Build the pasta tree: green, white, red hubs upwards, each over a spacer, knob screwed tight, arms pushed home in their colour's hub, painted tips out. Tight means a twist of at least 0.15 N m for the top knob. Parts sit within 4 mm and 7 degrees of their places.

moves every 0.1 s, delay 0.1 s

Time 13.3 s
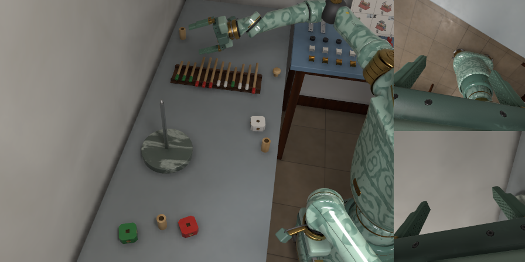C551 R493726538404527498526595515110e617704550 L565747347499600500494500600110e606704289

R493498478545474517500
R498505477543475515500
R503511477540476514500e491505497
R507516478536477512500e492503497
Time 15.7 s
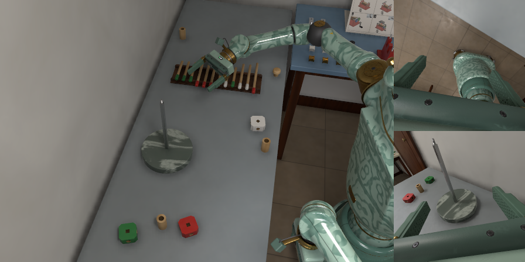C551 R497757517424527442439500579110e610727547 L564761347500600500494500600110e603717288

R501520501e501525502 L500520500e495524497
R501518501499500500500e501524502 L501519500e495523498
R501514500e502521502 L502515500500500501500e496521498
R502508500e502518503 L502510500e495518498
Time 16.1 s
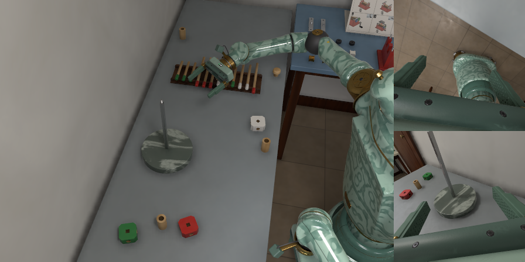C551 R498765517424527441439500579110e610737549 L564769347500600500494500600110e601727287

R502501500500500501500e503511502 L501503500e497509499
L501499500
hold
hold
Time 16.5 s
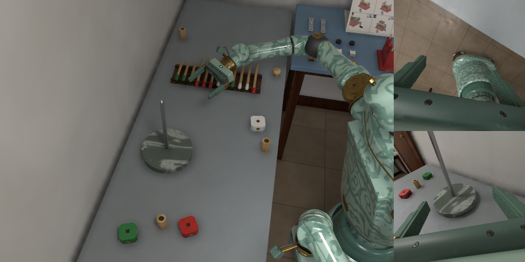C551 R498766517423526441439499579110e611742549 L565770347499600500494500600110e600731286

hold
L500500500500500500460
L501499500500500500460
L500499500500500500460
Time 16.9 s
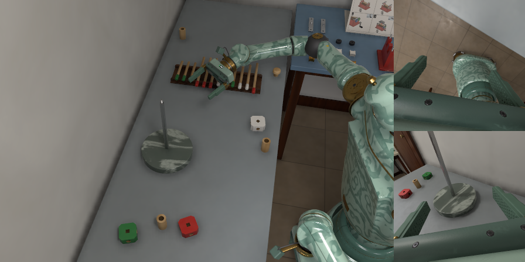C551 R498766517423526441439499579110e611742549 L565771347499600500494500600093e600731286

L500500500500500500463
hold
hold
hold
hold
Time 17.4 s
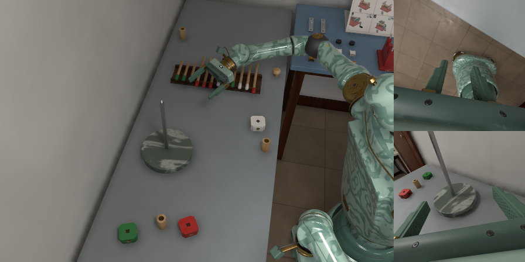C551 R498766517423526441439499579110e611742549 L565771347499600500494500600041e600731286

hold
B502500497
B505499493
B507499489
B510499486
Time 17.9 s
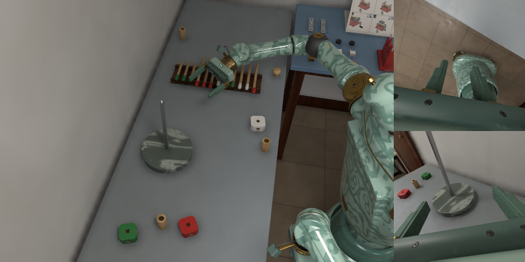C551 R498766519423526443440499580110e612742550 L562771349499600500495500600041e598731287

B513498482
B515497478
B517497475
B519497472
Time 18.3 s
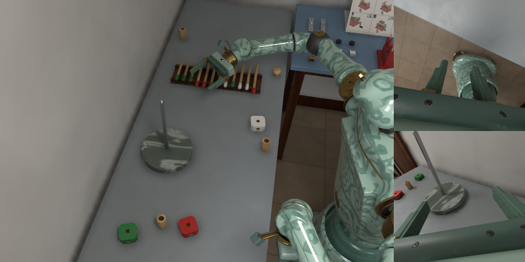C551 R498766530419526447445499584110e614742553 L553771356499600500501500600041e585731291

B520497470
B522497467
B523496466
B524496464
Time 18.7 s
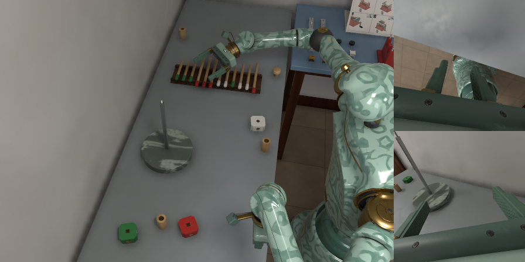C551 R501766546414526455454499589110e618742558 L538771368499600500511500599041e565731300

B525496463
B526496463
B525496463
B525496463
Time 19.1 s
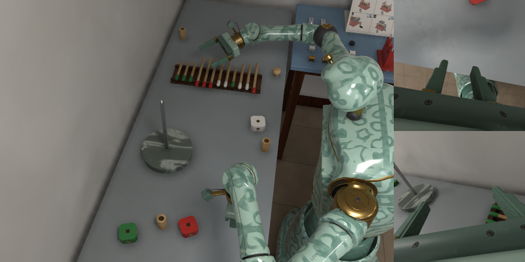C551 R505766566410526465464499593110e623742564 L522771384499600500522500597041e541731314

B524496464
B523496466
B522496468
B521497470
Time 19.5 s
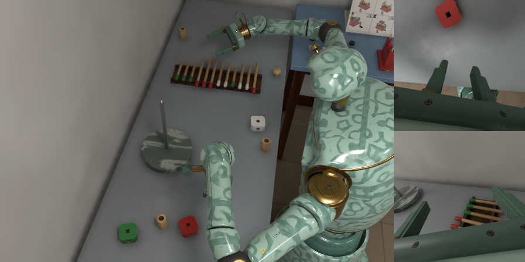C551 R512766584407526476475499597110e629742569 L509771402499600500533500594041e520731330

B519497472
B517497475
B515498479
B512498482
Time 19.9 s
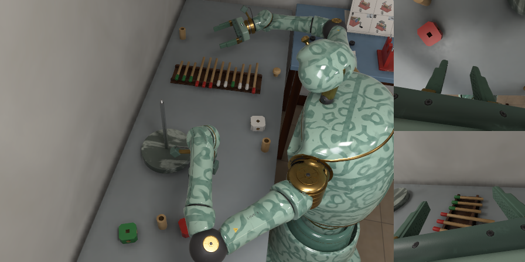C551 R519767597405526483483499598110e634742573 L500771416500600500541500591041e504731344

B510498485
B507499489
B504500494
hold
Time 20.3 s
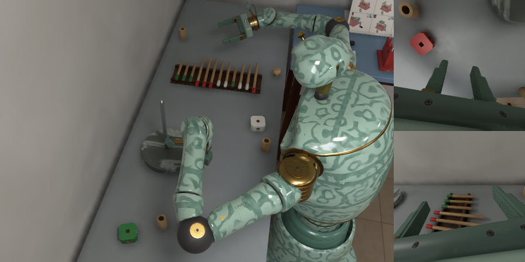C551 R522767603404526487487499599110e637742575 L496771423500600500545500590041e496731352

hold
hold
hold
L498491504500499500500
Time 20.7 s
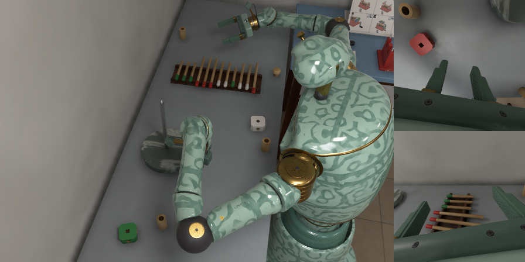C551 R522766603404526487487499599110e637742575 L496771423499600500545500589041e496731352

L495481510
L490467518500498500500
L485454525500496500500
L483449530500495500500
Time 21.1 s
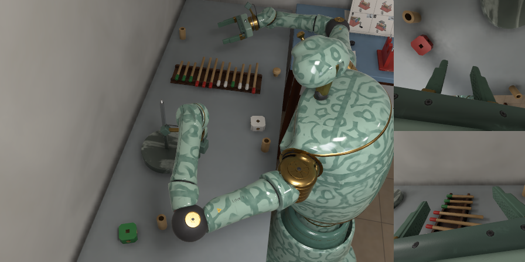C551 R522766603404526488487499599110e637742575 L492759429500600501542500591041e493727358

L482449533500495500500
L479455537500496500500
L476461543500496500500
L474469547500496501500
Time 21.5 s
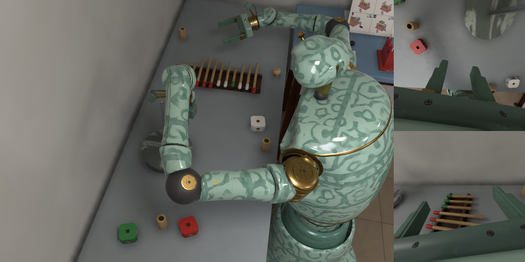C551 R522766603404526488487499599110e637742575 L483738445500600500535500594041e489712375

L472477548500495501500
L471492548501495501500
L472506546501496501500
L479511535500497501500
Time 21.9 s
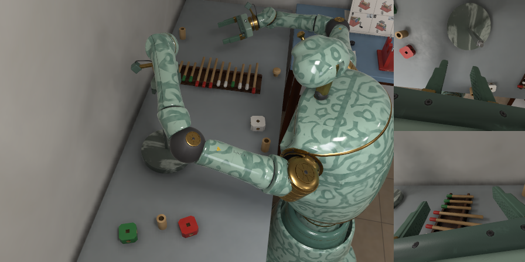C551 R522766603404526488487499599110e637742575 L471731466500600500529500596041e491702399

L487510523
L494506510501499501500
L498502502
hold
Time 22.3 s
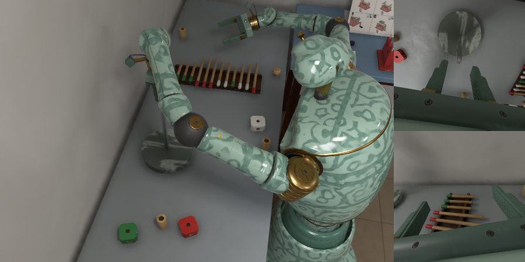C551 R522766603404526487487499599110e637742575 L466734475500600500526500597041e493703412

hold
L500506500
L500513500
L500522499
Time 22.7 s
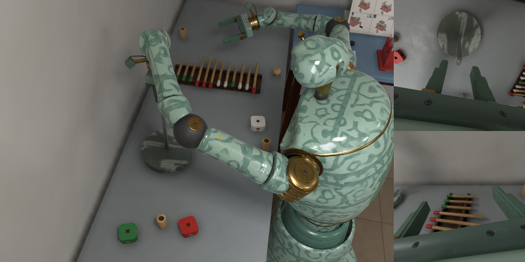C551 R522766603404526487487499599110e637742575 L466736475500600500526500597041e493703412

L500529499
L500532499
L500530499e493523494
L501524500e495521496
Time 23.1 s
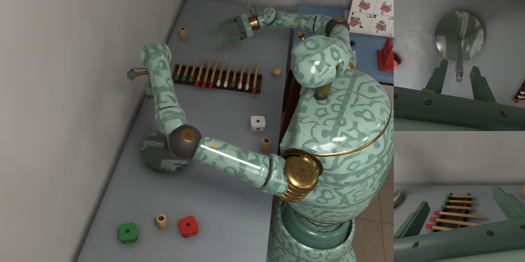C551 R522767603404526487487499599110e637742575 L466749475500600500526500597041e490712409

L501519500
L500512499
L500506499
hold
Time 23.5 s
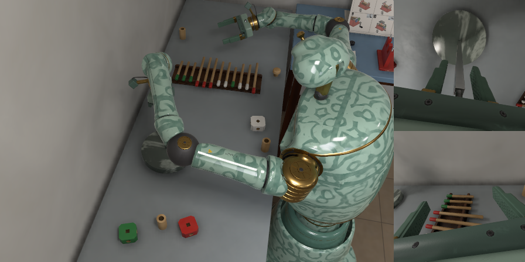C551 R522766603404526487487499599110e637742575 L466756475500600500526500597041e488719408

L501500500
L501500500500500500460
hold
hold
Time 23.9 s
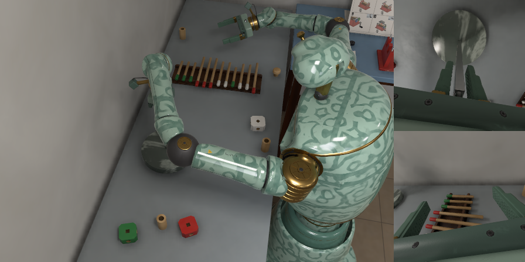C551 R522766603404526487487499599110e637742575 L466757475500600500526500597012e488719408

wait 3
L500497500
L500495500
L500490501
L500486501
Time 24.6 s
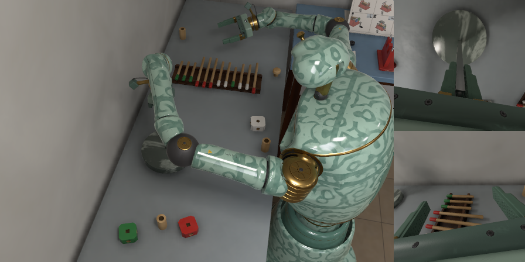C551 R522767603404527487487499599110e637742575 L466757474500600500526500597012e488719408

L501484500
L502483500
L502484499
hold
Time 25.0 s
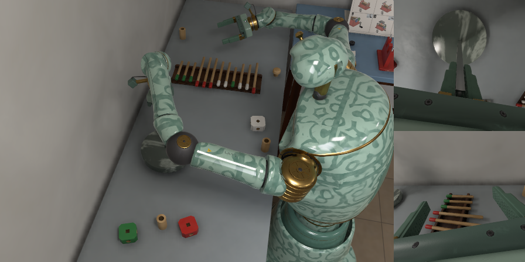C551 R522767603404527487487499599110e637742575 L465755475500600500526500597012e488718408

L502482499
hold
hold
L505491499501503501500
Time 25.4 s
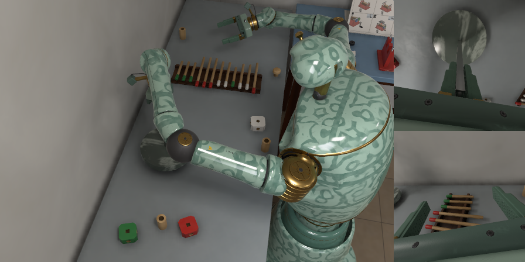C551 R522767603404527487487499599110e637742575 L465753475500600499526501597012e489715409

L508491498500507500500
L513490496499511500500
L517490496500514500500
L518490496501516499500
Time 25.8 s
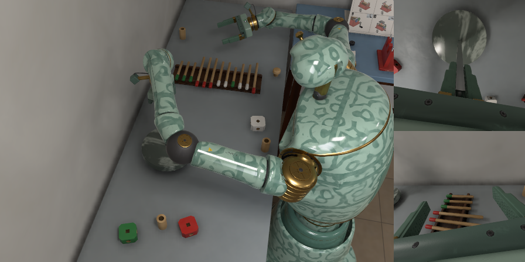C551 R522767603404527487487499599110e637742575 L468753474499600499536501593012e488715407

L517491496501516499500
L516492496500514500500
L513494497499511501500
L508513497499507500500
